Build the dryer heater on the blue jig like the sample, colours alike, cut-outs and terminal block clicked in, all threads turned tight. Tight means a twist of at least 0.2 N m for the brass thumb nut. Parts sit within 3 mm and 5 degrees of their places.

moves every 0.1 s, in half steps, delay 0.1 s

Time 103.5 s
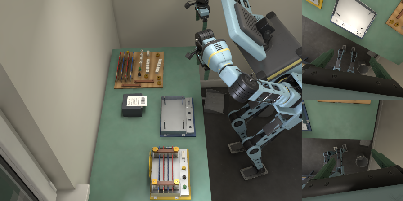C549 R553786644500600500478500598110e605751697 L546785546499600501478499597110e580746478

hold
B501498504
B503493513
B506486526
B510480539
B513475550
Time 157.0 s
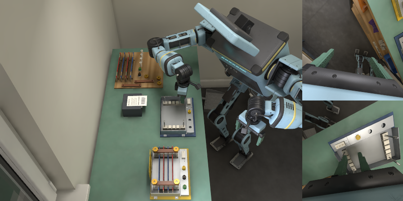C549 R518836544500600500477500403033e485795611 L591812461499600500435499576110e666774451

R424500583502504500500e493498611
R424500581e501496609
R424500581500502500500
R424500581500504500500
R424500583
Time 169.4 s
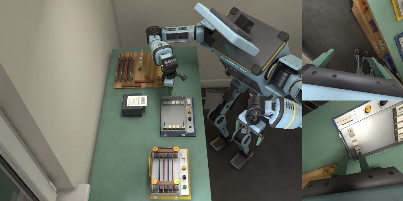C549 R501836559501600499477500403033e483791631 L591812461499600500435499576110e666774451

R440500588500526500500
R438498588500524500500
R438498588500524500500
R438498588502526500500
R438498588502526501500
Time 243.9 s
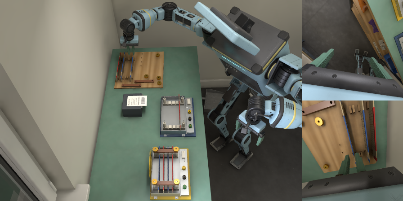C549 R443835644500600501400500505018e507787685 L591812461499600500435499576110e666774451

R500536484
R501528496
R500518500
R500510500
R500506500
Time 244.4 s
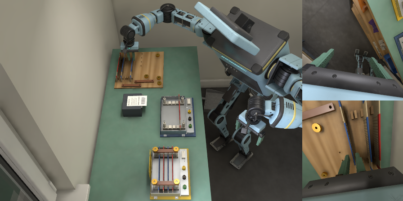C549 R443843639500600500400500504018e505789684 L591812461499600500435499576110e666774451

hold
hold
hold
R500514500500502498500
R500530498
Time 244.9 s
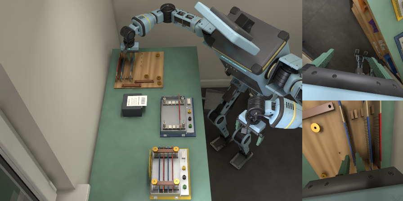C549 R443844639500600500400500505018e505789684 L591812461499600500435499576110e666774451

R500536498
R500530500
R500516500
R500504500
hold
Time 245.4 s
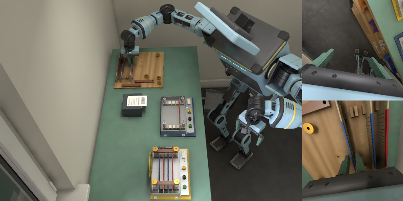C549 R443851639500600500400500505018e505790683 L591812461499600500435499576110e666774451

hold
R500482500
R500462502
R500442508
R500434516
R500444531
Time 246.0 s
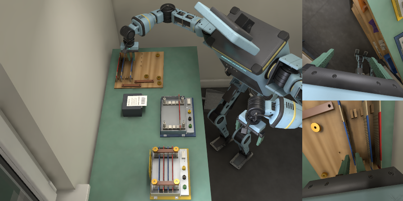C549 R443842640500600500400500505018e505789684 L591812461499600500435499576110e666774451

R501462543
R502478539
R502486524
R501492512
R500496506
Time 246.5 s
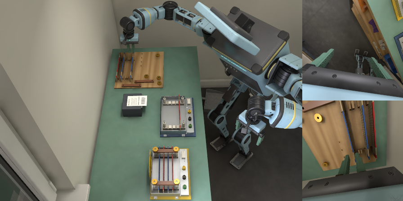C549 R443834648500600500400500505018e509786687 L591812461499600500435499576110e666774451

hold
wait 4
R500502498
hold
R500502500
hold
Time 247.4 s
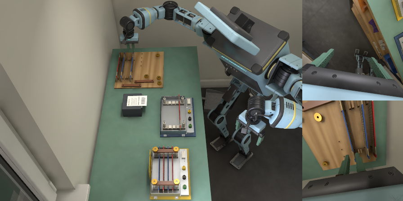C549 R443834649500600500400500505018e509786687 L591812461499600500435499576110e666774451

hold
R500504485
R501508471
R500516459
R497524457
R498534468
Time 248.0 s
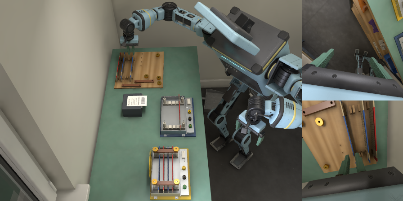C549 R443835644500600500400500505018e507787685 L591812461499600500435499576110e666774451

R500536485
R501528496
R500518500
R500510500
hold
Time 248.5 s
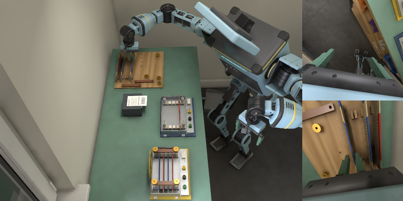C549 R443843639500600500400500505018e505789683 L591812461499600500435499576110e666774451

R500502500
hold
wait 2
R500514500
R500530500502500501500
R498536500
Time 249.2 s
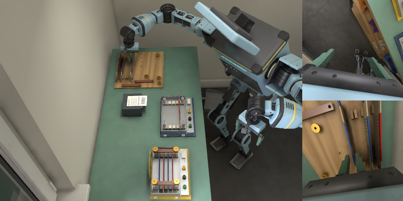C549 R443845639500600500400500505018e505789683 L591812461499600500435499576110e666774451

R498530499500500500500
R500516500
hold
hold
R500500500
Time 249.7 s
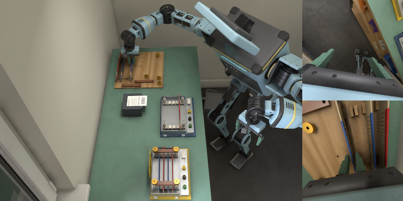C549 R443851639500600501400500505018e505790683 L591812461499600500435499576110e666774451

R500500500500500500482
hold
hold
hold
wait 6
R500482500
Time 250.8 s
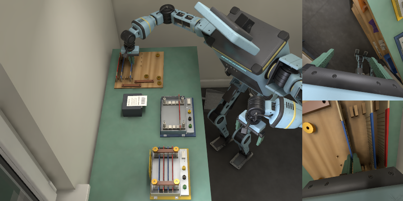C549 R443851639500600501400500505005e505790683 L591812461499600500435499576110e666774451

R500462500
R500438500
R501424498
R510424483
R524438465
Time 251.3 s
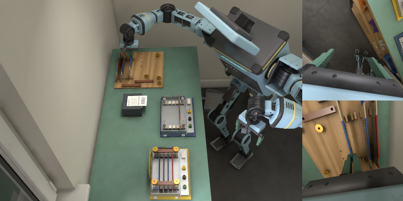C549 R443837639500600501400500505005e505789683 L591812461499600500435499576110e666774451

R540456440
R552470423
R558480413
R560488412
R560492410
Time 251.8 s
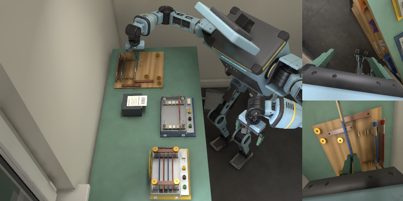C549 R455827620500600501400500505005e501789679 L591812461499600500435499576110e666774451

R560494412e474508461
R560494412e472506456
R560494412e470506446
R560494410500498500500
R558494411
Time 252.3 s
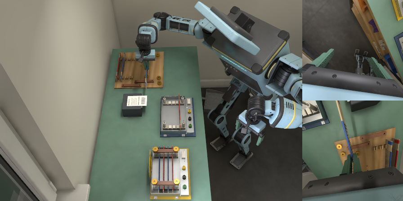C549 R470826598500600501400500505005e494791667 L591812461499600500435499576110e666773451

R558494411e470508423
R560492412498500500500e474490422
R560492412e478478421
R560492412e482476420
R560494412e486472415
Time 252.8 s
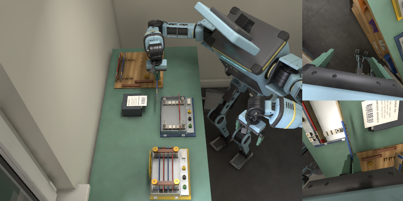C549 R487824571500600501400500505005e486791646 L591812461499600500435499576110e666774451

R558494413e492468413
R558494411e497478408
R558498413e502492404
R557508415e509500405
R552520423e513504414
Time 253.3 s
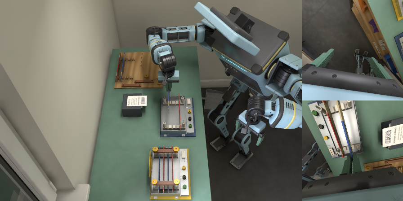C549 R501823549500600501400500505005e484785621 L591812461499600500435499576110e666774451

R538540445
R521554468
R509558487
R503554497
R500540500
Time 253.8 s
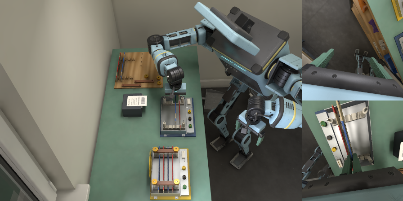C549 R510836536500600501400500505005e486790608 L591812461499600500435499576110e666774451

R498526500
R500512500
R500506500
hold
hold
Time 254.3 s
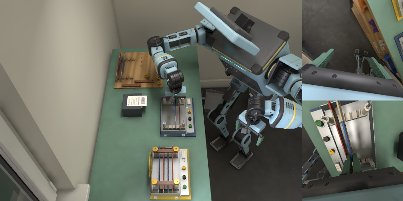C549 R509841536500600501400500505005e486793608 L591812461499600500435499576110e666774451

hold
R500504500500498500500
R500510500
R500520500
R500524500
R500516500
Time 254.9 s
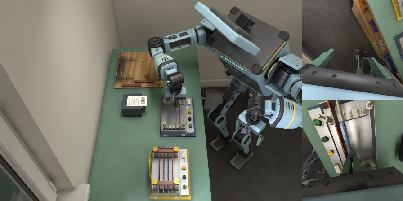C549 R509844536500600501400500504005e486795608 L591812461499600500435499576110e666774451

hold
hold
R502510500
R502518500
R500520500
R500516500
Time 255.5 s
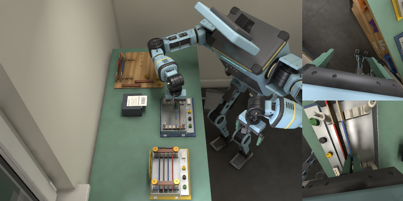C549 R510847536500600501400500504005e486797608 L591812461499600500435499576110e666774451

hold
hold
R500502500498500499510
R500502500498500499508e498494507
hold
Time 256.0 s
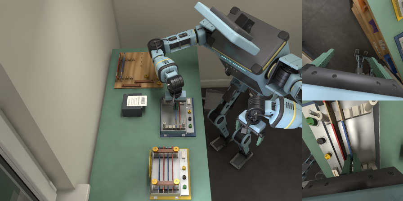C549 R510849536500600500400500504012e486798609 L591812461499600500435499576110e666774451

hold
hold
hold
R500482500
R499462502
R492446508
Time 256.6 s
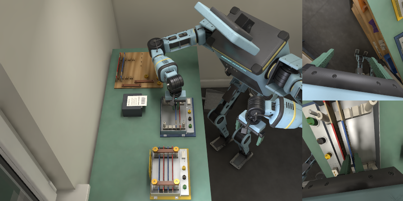C549 R509848536501600500400501504013e486796609 L591812461499600500435499576110e666774451

R481440521502500500505
R460448545
R441464567
R429480578
R428492582e496490596
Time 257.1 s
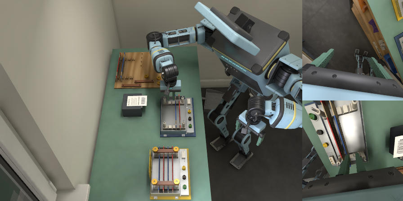C549 R502835545501600500400501504018e484791619 L592812461499600500435499576110e666774451

R426498583
R426498583
R426500583
R426498583
R426498581
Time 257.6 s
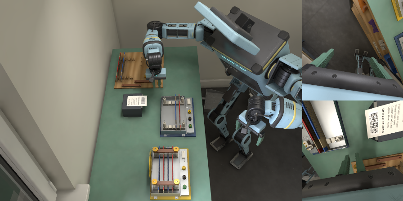C549 R482833568501600500400501504018e485790644 L591812461499600500435499576110e666774451

R426498581
R426498583500502502500e519490559
R426498583e520490553
R426498583e520494546
R426498581
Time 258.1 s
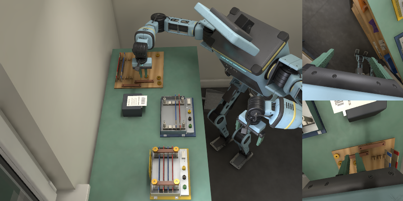C549 R462833591500600500400500504018e490789661 L592812461499600500435499576110e666774451

R426500581
R426498583
R426496583
R426498583
R426500581
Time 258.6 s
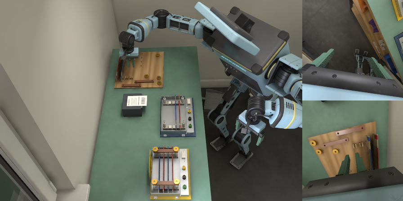C549 R443832614500600500400500505018e494788669 L591812461499600500435499576110e666774451

R426502581502502500500
R427512578
R433524571e489496480
R451536552
R470542528
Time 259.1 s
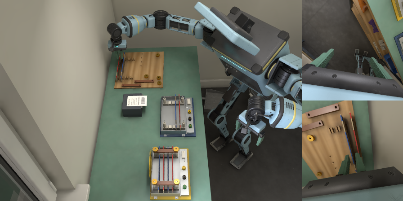C549 R424835636501600501400501505018e493788666 L591812461499600500435499576110e666774451

R486538512
R495528503
R500516498
R501508498
hold
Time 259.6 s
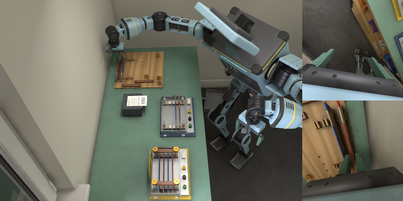C549 R420843640500600501400500505018e492790665 L591812461499600500435499576110e666774451

hold
hold
R502508500498500500500
R504516499
R504524499
R502530500
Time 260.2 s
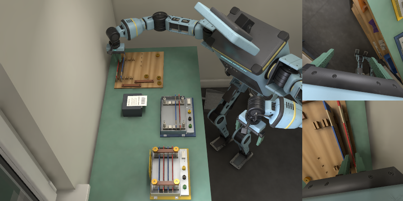C549 R420845640500600500400500505018e493791666 L591812461499600500435499576110e666774451

R500528500
R500522500
hold
hold
R500500500
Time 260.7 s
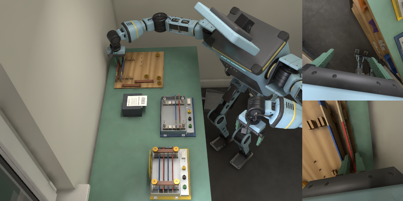C549 R421851640500600500400500505018e493792666 L591812461499600500435499576110e666774451

hold
R500500500500500500482
R500500500
hold
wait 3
R500482500
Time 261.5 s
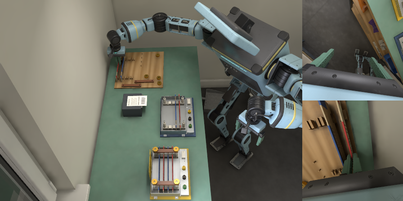C549 R421851640500600500400500505005e493792666 L591812461499600500435499576110e666774451

R500460500
R500434500
R503420497
R519424479
R537438458
